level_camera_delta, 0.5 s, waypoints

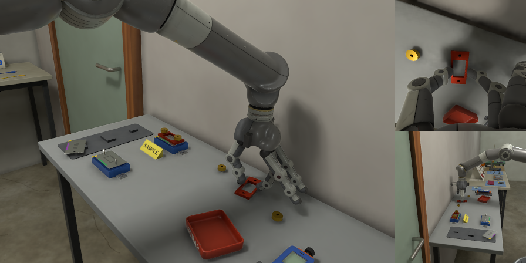R 159 428 656, 0 100 -1, 83 0 -56, 31, tips 0 -28 176, 30 122 159, 0 26 178, -30 125 157. Camera 457, 2 41 91, 100 -4 0

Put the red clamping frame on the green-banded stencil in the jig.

R500502499500500500491t500505500i500503498m500496500r500499500
